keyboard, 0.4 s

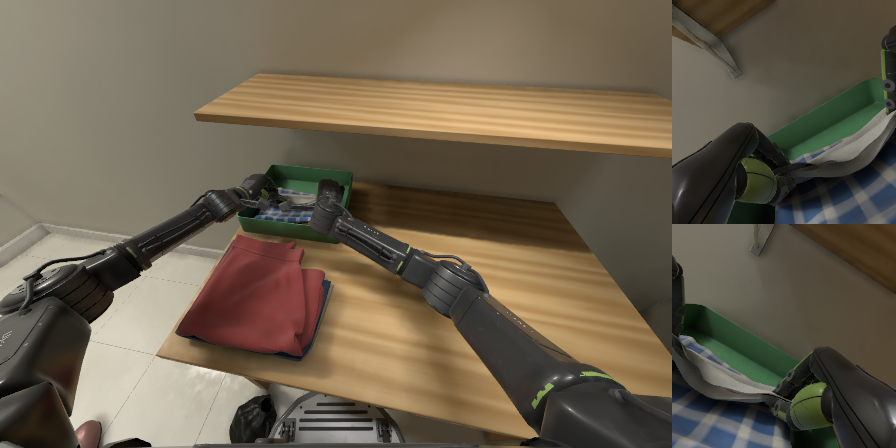R -38 469 564, -8 84 53, 14 -52 84, 0, tips 16 36 125, 22 51 126, 5 50 127, -12 47 122, -28 49 109. L -206 472 589, 25 84 48, -13 52 -84, 0, tips 14 -39 125, 19 -55 126, 4 -53 126, -12 -45 120, -28 -49 110. Base. Head 0 46. Camera 534, 0 72 69, 100 0 0

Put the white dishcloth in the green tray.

R> a1 f9 s9 k1 L> a1 f10 s8 k1
